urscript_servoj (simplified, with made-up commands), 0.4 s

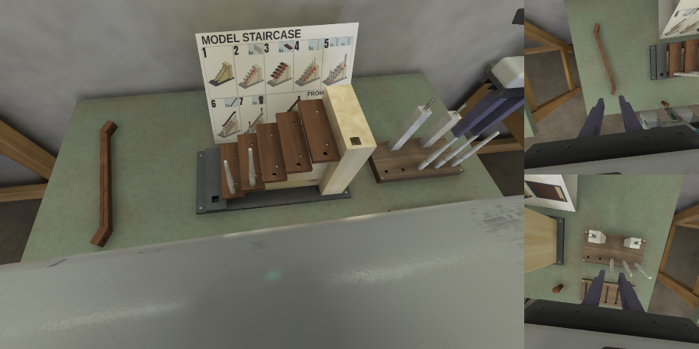R joints 92 84 -97 95 -90 85 12, 400 -507 923, 0 1 -100, -3 -100 -1, 32. L joints 102 74 -80 109 -80 109 37, 390 380 1078, 1 0 -100, 0 -100 0, 35. Torso joints 385. Base. Head -8 62. Camera 134 -9 1335, 47 -6 -88, -14 -99 0
right: servoj([1.6064, 1.4584, -1.6956, 1.6518, -1.5656, 1.4842, 0.2176])
right: rq_move(191)
left: servoj([1.7764, 1.2906, -1.3918, 1.8988, -1.3903, 1.9020, 0.6396])
left: rq_move(186)
set_torso([0.385])
set_base([0.000, 0.000, 0.0000])
set_head([-0.1372, 1.0814])

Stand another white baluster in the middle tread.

right: servoj([1.5762, 1.4427, -1.7088, 1.6440, -1.5804, 1.4434, 0.2277])
left: servoj([1.7762, 1.2894, -1.3919, 1.8979, -1.3905, 1.9021, 0.6397])
set_head([-0.1371, 1.0799])
